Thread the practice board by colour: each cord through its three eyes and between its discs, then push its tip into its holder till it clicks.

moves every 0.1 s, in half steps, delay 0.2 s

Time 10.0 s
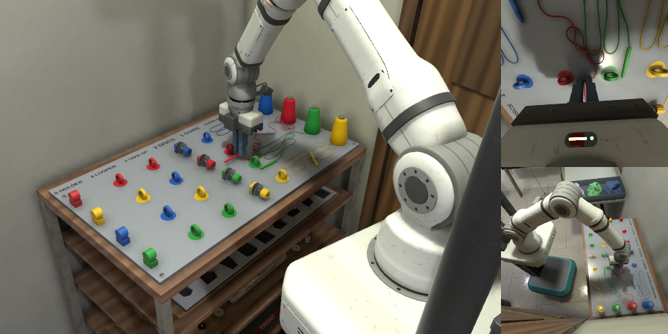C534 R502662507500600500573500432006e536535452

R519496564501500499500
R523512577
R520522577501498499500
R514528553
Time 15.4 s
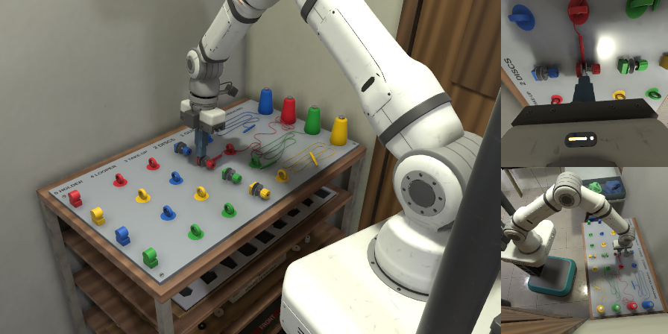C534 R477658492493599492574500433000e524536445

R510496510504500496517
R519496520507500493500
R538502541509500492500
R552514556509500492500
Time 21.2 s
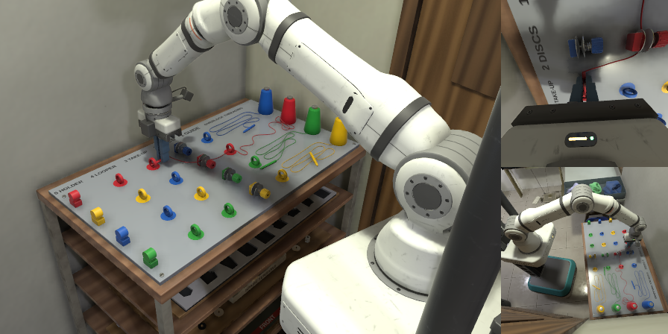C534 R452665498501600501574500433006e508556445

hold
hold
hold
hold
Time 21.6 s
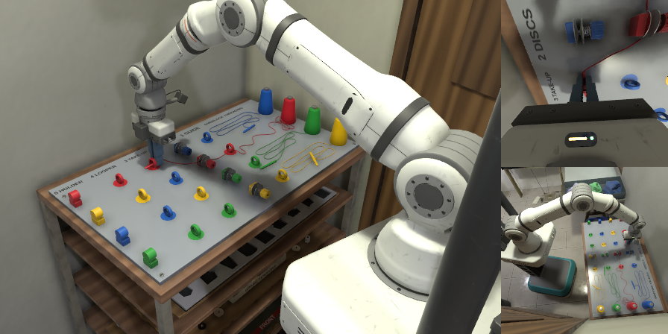C534 R450666496501600501574500433012e507556444

hold
R499498499
R490498490
R482500481
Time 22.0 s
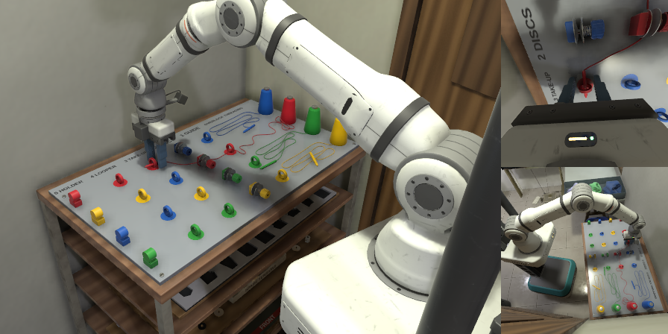C534 R450666496501600500574500433035e507556444

R478500474499500501500
R480500475
R488498487
hold
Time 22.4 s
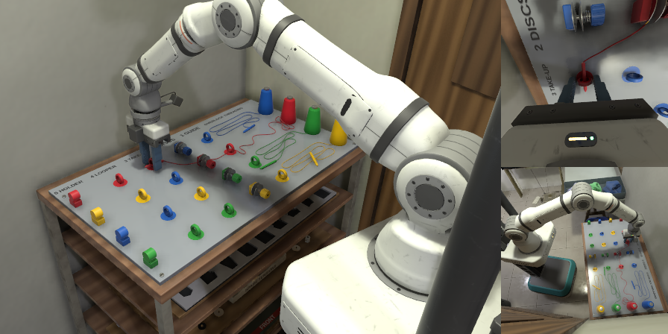C534 R446666492500600500574500433035e505556442

hold
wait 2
R500498500500500500485
R501496499500500500465
hold
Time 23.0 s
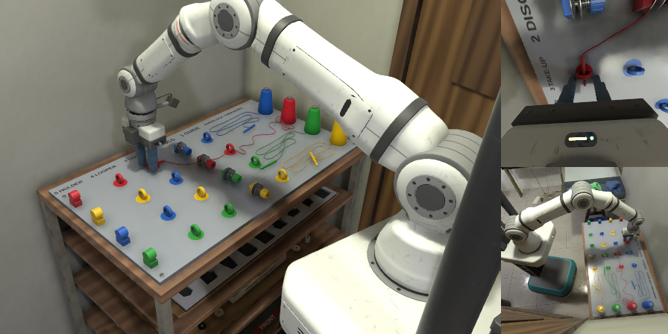C534 R445666491500600500574500433035e505556442

hold
hold
hold
R500500500
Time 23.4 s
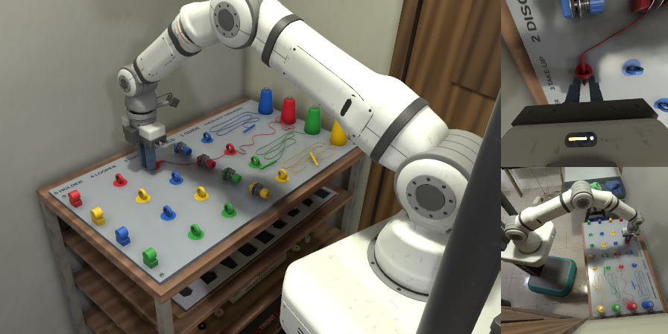C534 R445665491500600500574500433007e505556441

R499500499
R492500491501500499500
R482500481506500495500
R469500466510500490500
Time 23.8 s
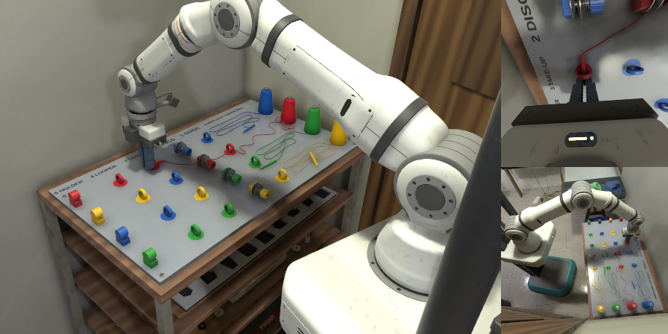C534 R445665490500600500574500433006e505556441

R460500458512500489500
R467502462509500492500
R478504474503500497511
R489504488
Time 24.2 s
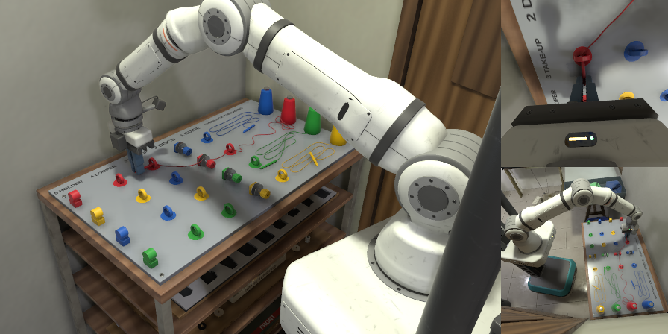C534 R438666483507600507574499433006e499558434

hold
hold
hold
R505496506497500503500
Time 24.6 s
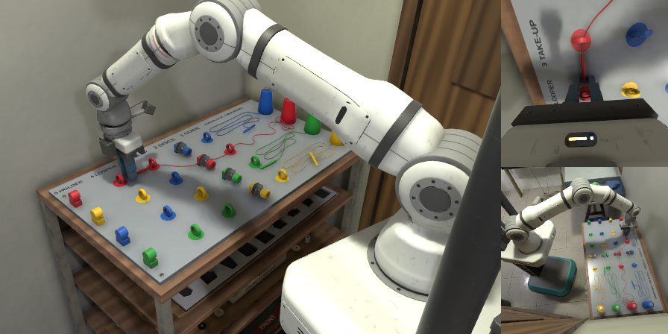C534 R436666481508599507574499433017e498559434

R514494515494500505500
R529494531490500510500
R538496541488500511500
R536498538491500508500
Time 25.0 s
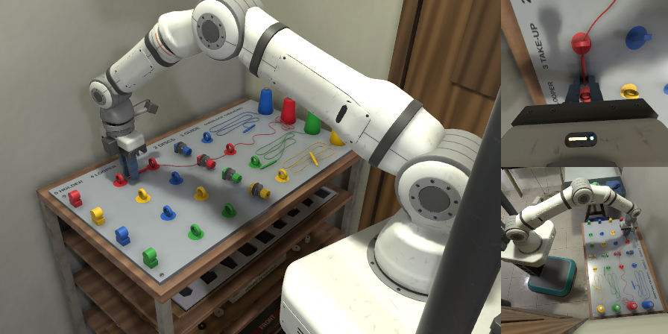C534 R438666483505600504574499433017e501557437

R525500526
R511502512
hold
hold
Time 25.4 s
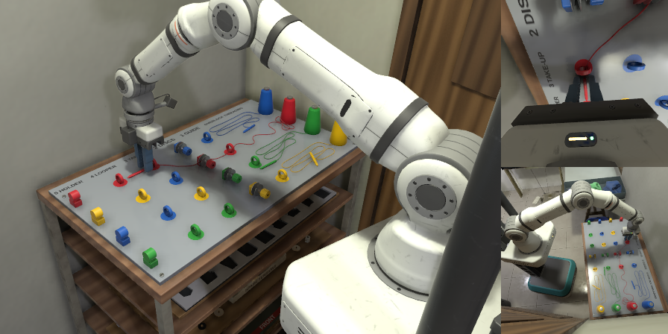C534 R444665490500600499574499433017e505556441

hold
hold
R503502500500502500500
R503506500500502500483
hold
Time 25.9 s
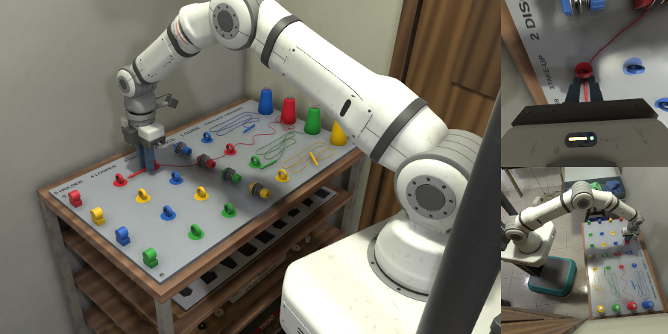C534 R445666490500600499574499432017e505556441

hold
hold
hold
R495492494503500500500
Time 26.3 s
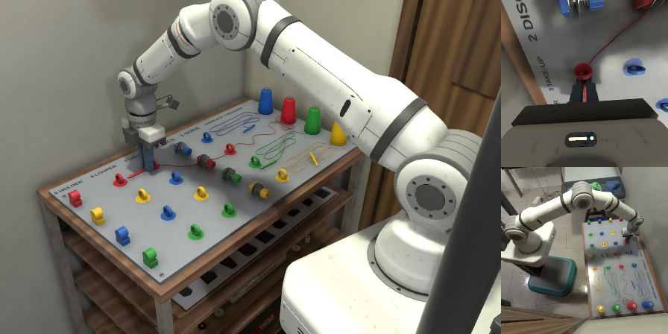C534 R445667490500600499573499432006e505557442

R489486488
R490488490
hold
hold
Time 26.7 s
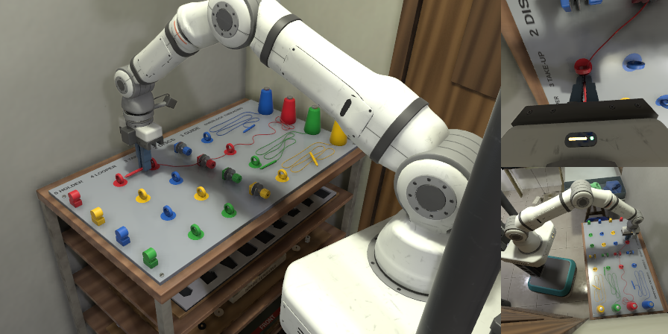C534 R443665488500600501573500432006e504555440

hold
hold
R493500490
R482502478501498499500
R467502465502498496500
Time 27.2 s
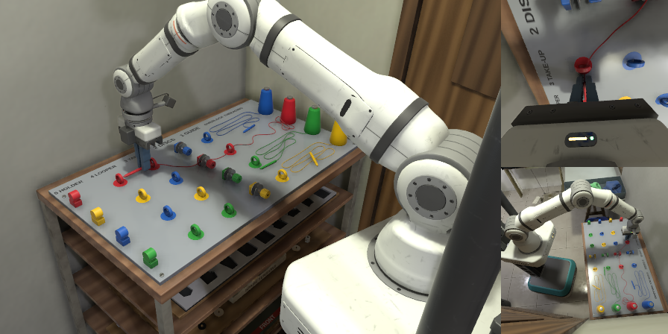C534 R443665488500600500573500432006e504555440

R460504458502500496500
R466504463503500497500
R476502471
R485500484
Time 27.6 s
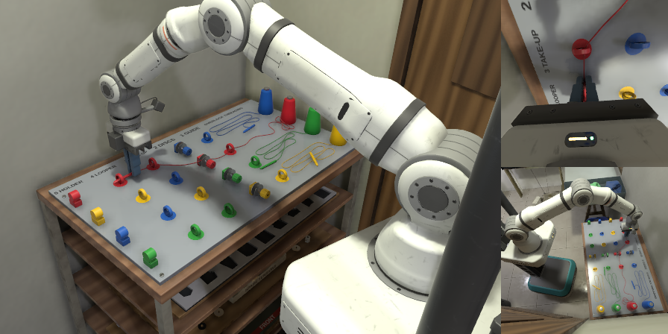C534 R436666481503600502574499433006e499558435

R493498493500500500529
R499498499
hold
R500500500
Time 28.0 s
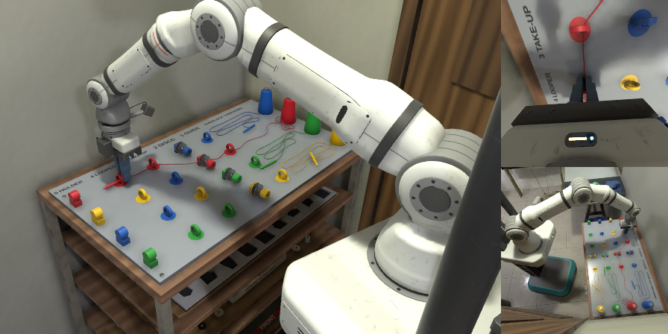C534 R433666478503600502574499433009e498558434

hold
hold
R499500499
R490500490499500501500
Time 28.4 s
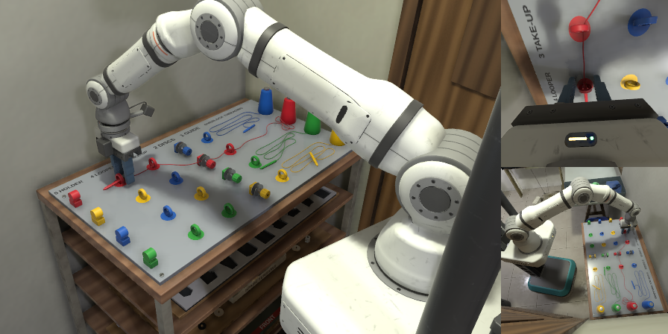C534 R433666478503600502574499433035e498558434

R481500480497500503500
R478498474496500504500
R480500475496500504500
R488500484
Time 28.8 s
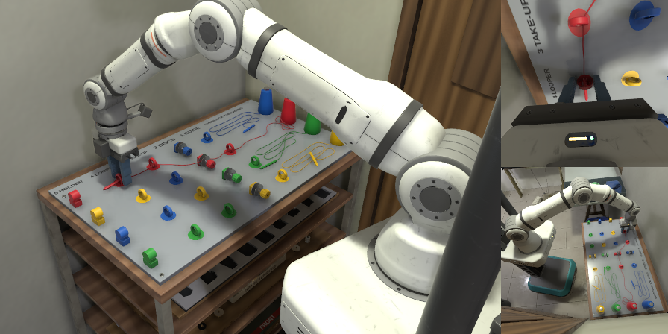C534 R431666475502600501574500433035e497559432

hold
hold
hold
hold
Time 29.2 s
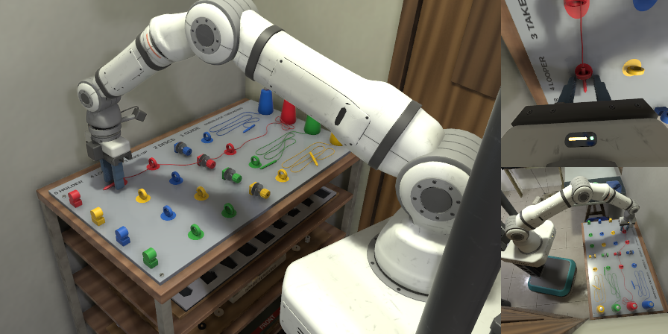C534 R429666472500600499574500433035e496559431

R500502500500500500485
R500504500500502500465
hold
hold
hold
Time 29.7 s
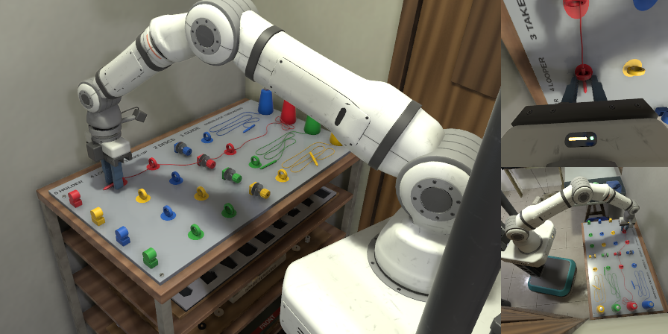C534 R429666472500600499573499432016e496559432

hold
hold
R499498499
R492496491499500501500
R484490480497500503500
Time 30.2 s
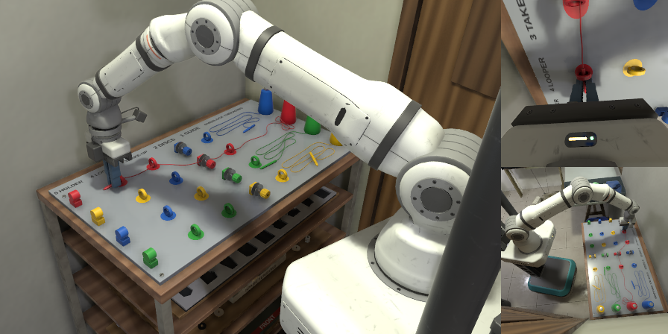C534 R429666472500600499573499432006e496559431

R471484466494498505500
R462478456491498508500
R464480462493500507500
R475486474494500505500
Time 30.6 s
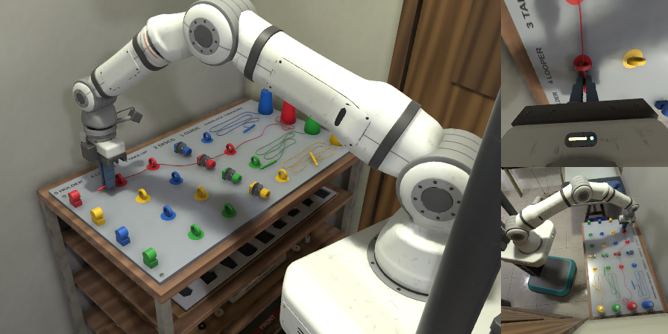C534 R424664467497600496574499433006e495558429

R489494485
hold
hold
hold
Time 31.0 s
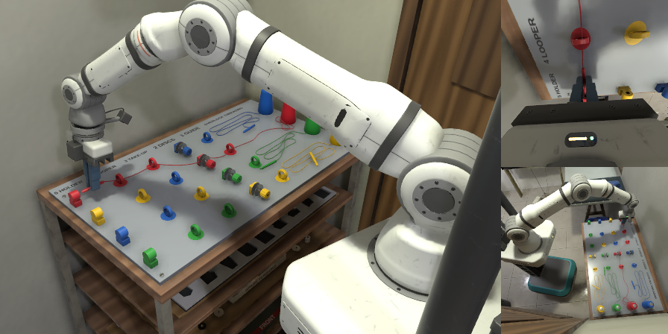C534 R419661462494600493574499433006e494558427

hold
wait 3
R496498496
R492498491
R488500487
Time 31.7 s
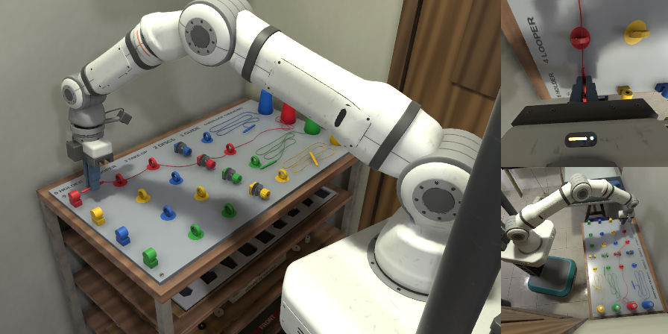C534 R419661462494600493574499433006e494558427

R488500487
R488500487
R489498488
R489500488
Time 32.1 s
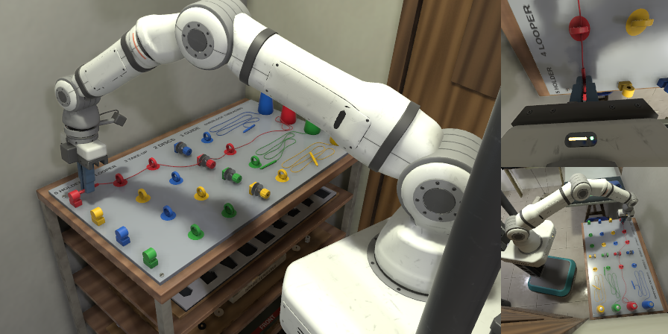C534 R417661459494600493574499433006e493559426

R489500488
hold
hold
R493498493
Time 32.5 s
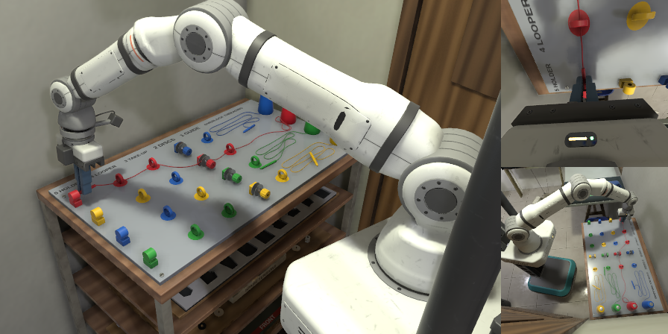C534 R416661458495600493574499433006e492560425

R496498496500500503513
hold
R496498496499500501500
R499500499
hold
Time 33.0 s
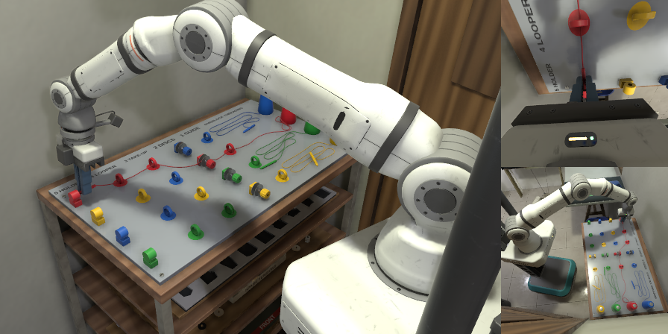C534 R415661458494600494574500433014e492560425

hold
hold
R500488500
R504480504
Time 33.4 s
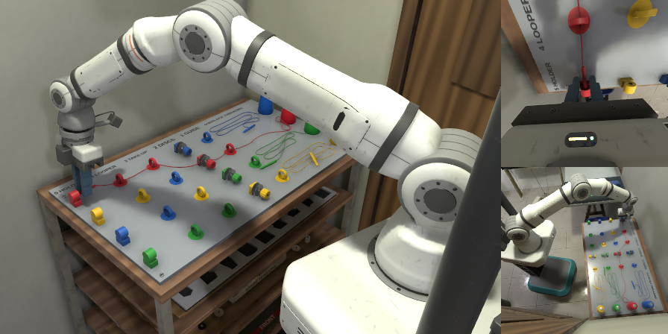C534 R415661458494600493574500433019e492560425

R518474516
R536474532500500500497
R553478551
R570488566501498499500
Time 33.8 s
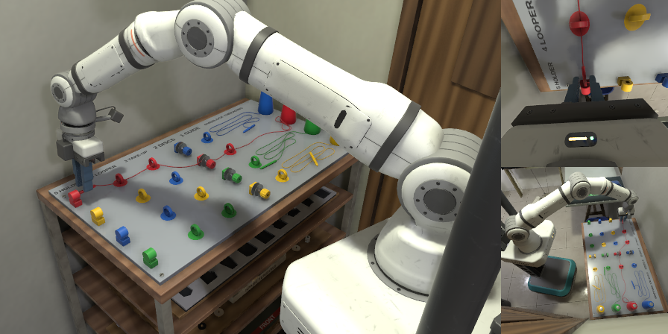C534 R418657460494600493574500433019e495555427

R577496573
R578498572503498497500
R578500572503496497500
R577500573503496497500
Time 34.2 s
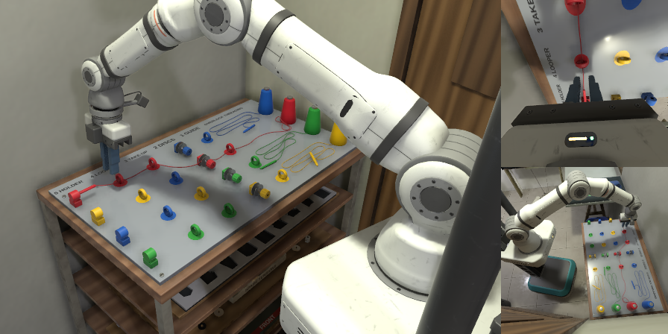C534 R433655474494600494575500433016e503549434

R577500573503498497500
R578500572503498497500
R577500573503498497500
R577500573503498497500
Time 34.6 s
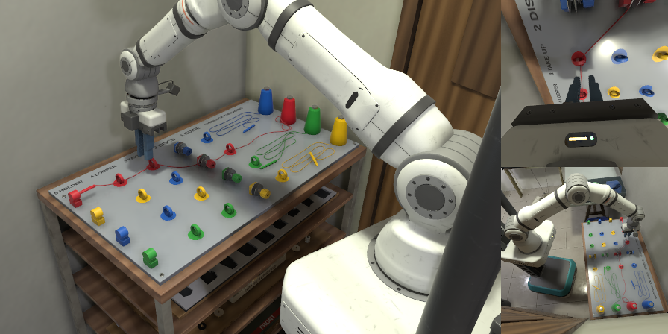C534 R449655490496600496576500435016e511547442

R577500573503496497500
R578500572
R578500572503498497500
R577500573503498497500
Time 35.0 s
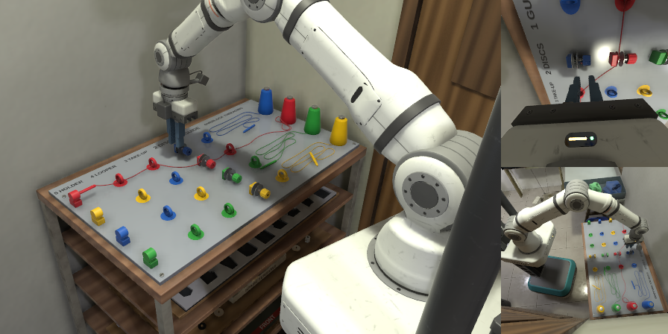C534 R466655506498600497578500437016e520547450

R575500572503498497500
R577502573503496497500
R577506573
R577510571
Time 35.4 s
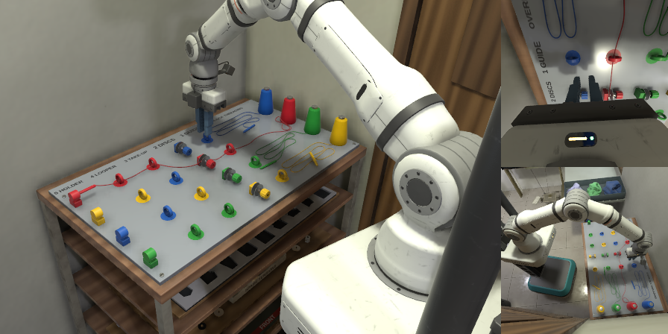C534 R482656522499600499579500438016e528550458

R577514571500498500500
R575514572
R574516570501498499500
R569514565501498499500
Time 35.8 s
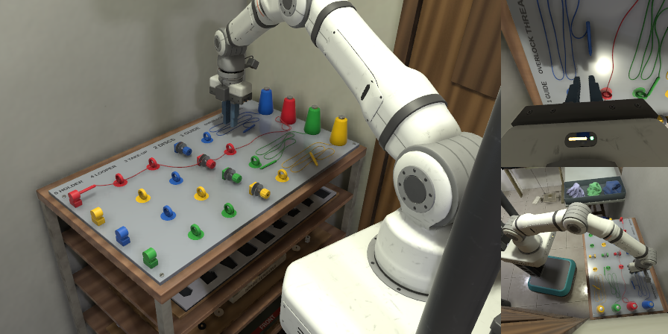C534 R499658538499600499580500440016e537557466

R554510549500498500500
R534506531500498500500
R516502515
hold
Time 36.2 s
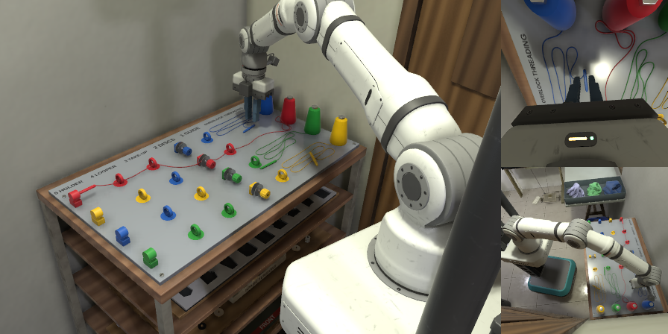C534 R512661550499600499581500441016e543565472

R500498500
hold
hold
hold
R497514500
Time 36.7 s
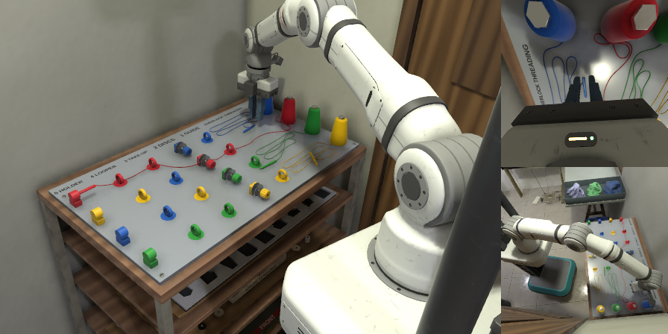C534 R513661551500600499581500441016e543566472

R494528500
R496530501
R499520501
hold
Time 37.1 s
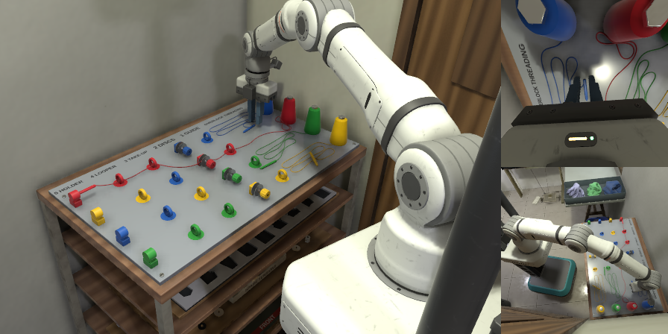C534 R512665552500600499581500441016e543569473

R500502500
R500500500500498500484
hold
R500498500500500500500
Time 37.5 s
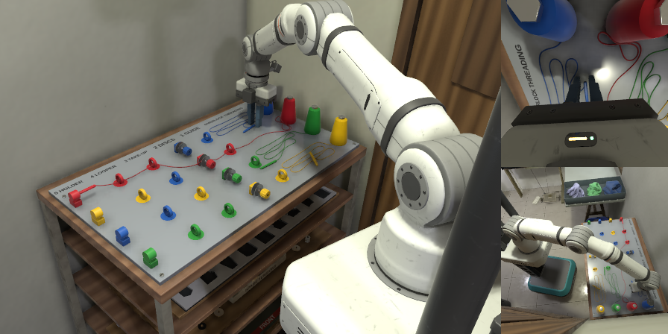C534 R512667552500600499581500442016e542570473

hold
hold
R501500499
R501498499
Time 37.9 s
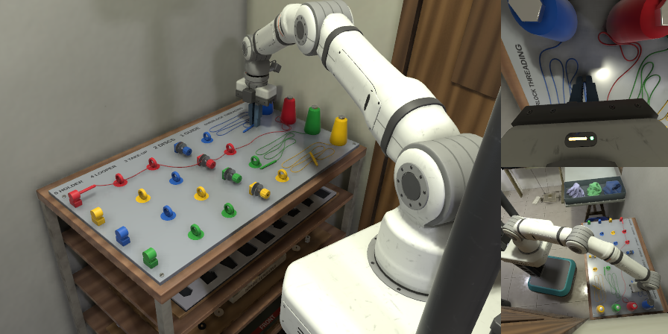C534 R512666552500600499581500442006e542570473

R497492497
R490486495
R472486488500504500500
R451490477499508501500
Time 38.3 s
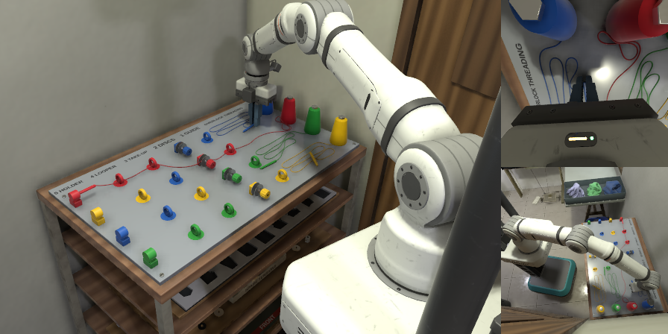C534 R511665551500600499581500442006e542569472

R428496466499512501500
R418500462499514501500
R430504467499512501500
R454504477499508501500
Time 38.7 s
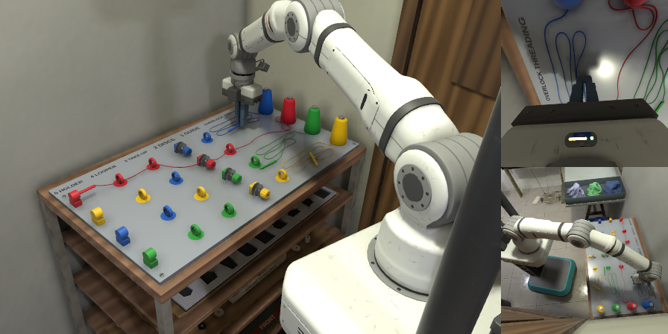C534 R497664545499600499576500435006e535568469

R479502489
R493500496500502500500
hold
hold
